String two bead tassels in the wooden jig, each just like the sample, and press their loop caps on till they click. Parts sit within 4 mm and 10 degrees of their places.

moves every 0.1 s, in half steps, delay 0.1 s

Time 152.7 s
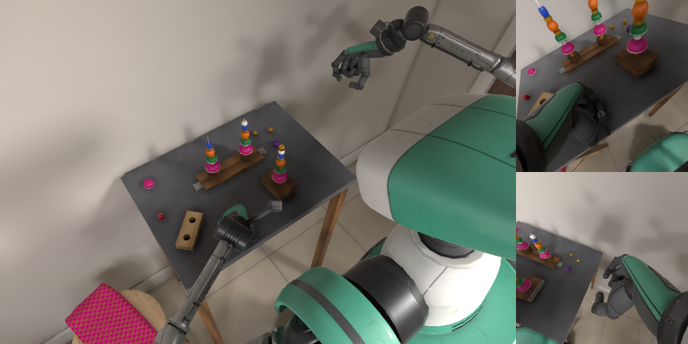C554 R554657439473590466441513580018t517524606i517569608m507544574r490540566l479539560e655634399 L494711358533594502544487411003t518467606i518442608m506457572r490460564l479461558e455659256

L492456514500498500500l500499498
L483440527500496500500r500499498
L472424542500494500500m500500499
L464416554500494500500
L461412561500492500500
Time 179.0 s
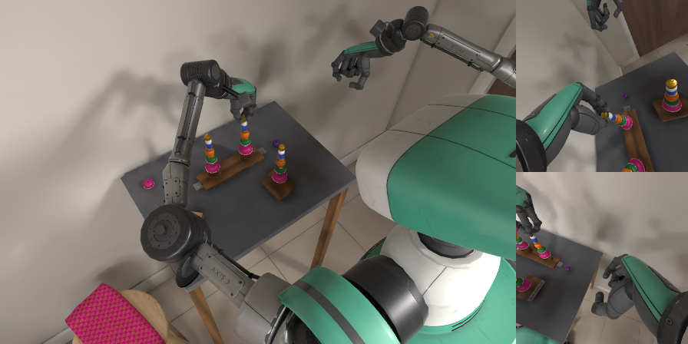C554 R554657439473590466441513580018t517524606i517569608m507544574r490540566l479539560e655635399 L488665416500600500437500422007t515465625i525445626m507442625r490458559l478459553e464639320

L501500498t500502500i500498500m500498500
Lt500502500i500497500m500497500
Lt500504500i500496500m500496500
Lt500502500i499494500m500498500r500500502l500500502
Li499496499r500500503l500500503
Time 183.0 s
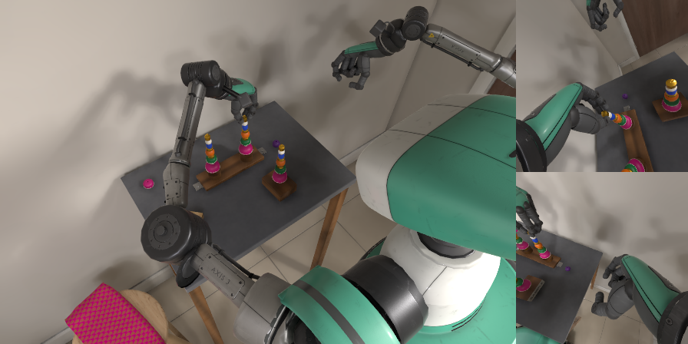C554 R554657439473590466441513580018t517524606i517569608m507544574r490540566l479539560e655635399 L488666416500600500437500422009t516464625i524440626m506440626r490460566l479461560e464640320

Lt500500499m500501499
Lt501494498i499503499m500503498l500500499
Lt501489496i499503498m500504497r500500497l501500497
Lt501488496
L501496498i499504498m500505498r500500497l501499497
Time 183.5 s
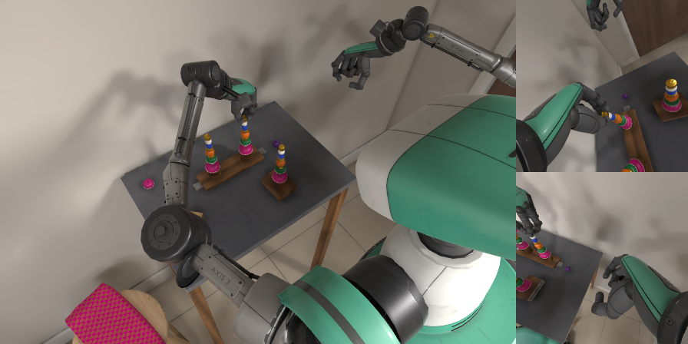C554 R554657439473590466441513580018t517524606i517569608m507544574r490540566l479539560e655635399 L488666416500600500437500422006t515463625i524443626m506441625r490459564l479461558e464640320

L501494498t501490497r500500497l501500497
L500494500i499505498l500500498
Lr499500497l500500498
hold
Lr500499497l500499498
hold
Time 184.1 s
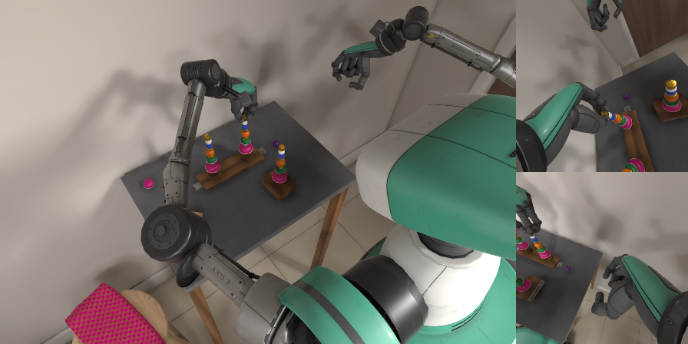C554 R554657439473590466441513580018t517524606i517569608m507544574r490540566l479539560e655635399 L488665416500600500437500422005t515462624i524443625m507441626r490459558l479460553e464639320

L501502498
L501506498t500494499i499503500m500503499
Lt500499500i500501500m500501500r500500501
L500502500t500501500i500499500m500499500l500500501
Lt500501500m500498500
Lt500502500i500498500m500498500
Li500497500m500497500
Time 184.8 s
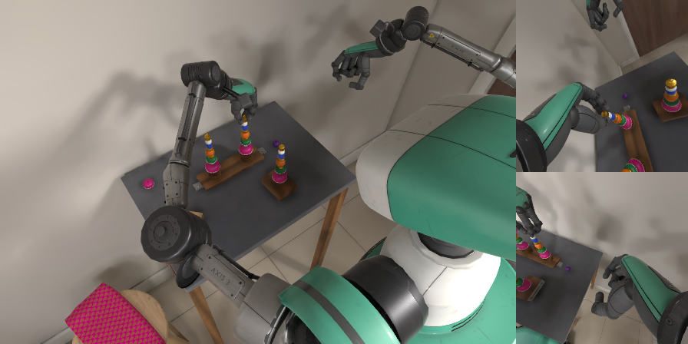C554 R554657439473590466441513580018t517524606i517569608m507544574r490540566l479539560e655635399 L489666416500600500437500422010t515465625i525441626m507439626r490459559l479460553e464640320

Lt500508500i500493500m500493500r500500502l500500501
Lm500496500l500501504
Li499496500
L501492498r500500502l500501504
L499480497t500499500i499501500
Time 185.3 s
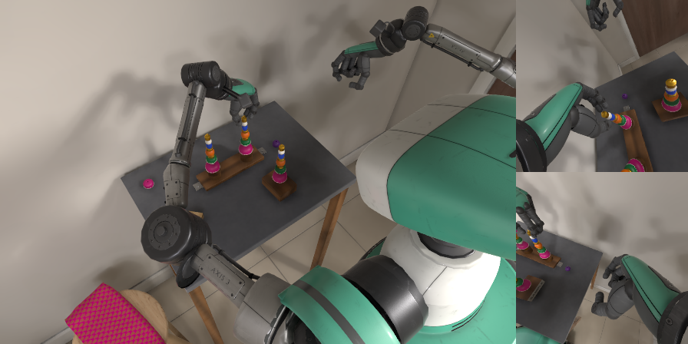C554 R554657439473590466441513580018t517524606i517569608m507544574r490540566l479539560e655635399 L489666416500600500437500422023t515472625i524434626m507434626r491459561l478461557e464640320

L498466490t500505500i500495500m500495500r499500502e494480495
L495456478t500510500i500489500m500489500r499500502l501500501e487476485
L489450456t500513500i500487500m500487500r500500502
L484450438r500500502
L482456428t500505499r500500502
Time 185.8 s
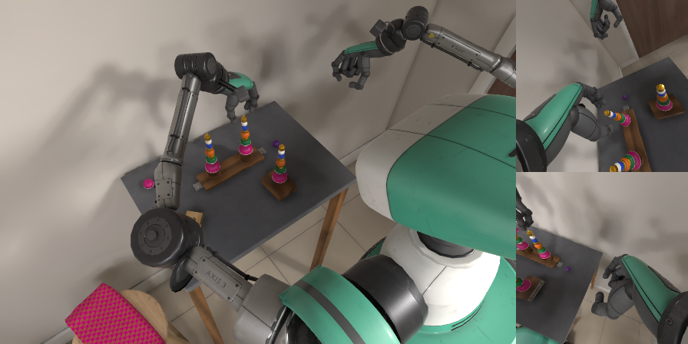C554 R554657439473590466441513580018t517524606i517569608m507544574r490540566l479539560e655635399 L487656410500600500437500422045t515483625i524423626m507422626r490459564l479461559e461636316

L480462427
L483468435r500501501
L486474445
L490480458
L492486470
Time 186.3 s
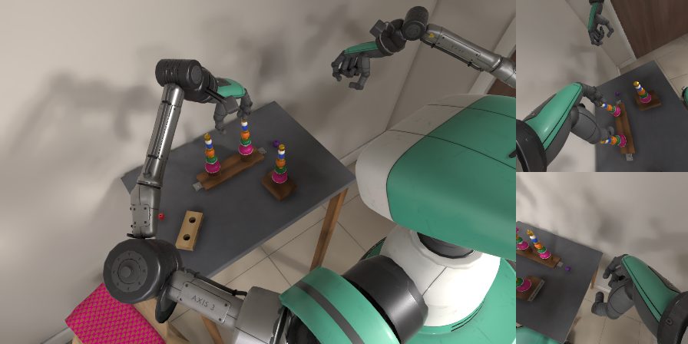C554 R554657439473590466441513580018t517524606i517569608m507544574r490540566l479539560e655635399 L483648394500600500437500422050t515486624i524421626m507420626r490460566l479461559e454635303

L494492484
hold
hold
hold
hold
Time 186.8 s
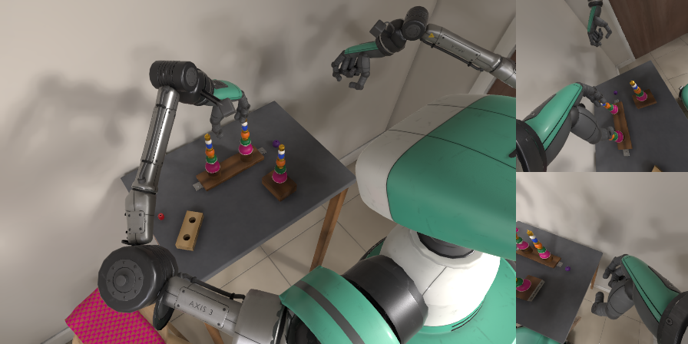C554 R554657439473590466441513580018t517524606i517569608m507544574r490540566l479539560e655635399 L482646391500600500437500422050t515486624i524421626m507420626r490460566l479461559e453635300

hold
hold
hold
hold
hold
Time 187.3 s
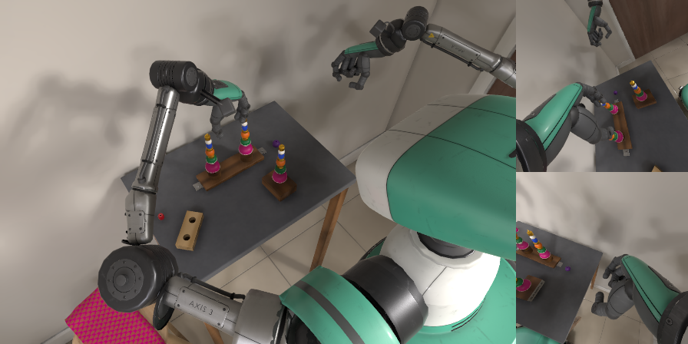C554 R554657439473590466441513580018t517524606i517569608m507544574r490540566l479539560e655635399 L482646391500600500437500422050t515486624i524421626m507420626r490460566l479461559e453635300

hold
hold
hold
hold
hold
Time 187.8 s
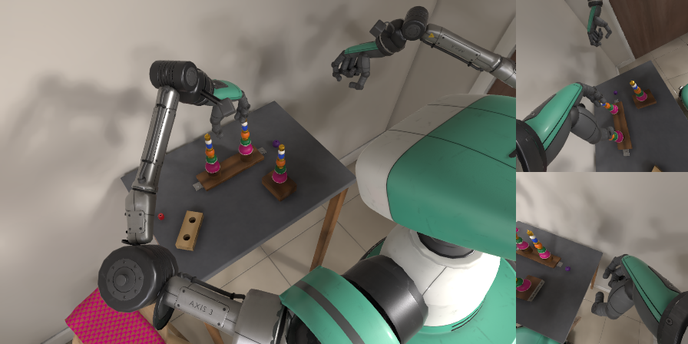C554 R554657439473590466441513580018t517524606i517569608m507544574r490540566l479539560e655635399 L482646391500600500437500422050t515486624i524421626m507420626r490460566l479461559e453635300

done
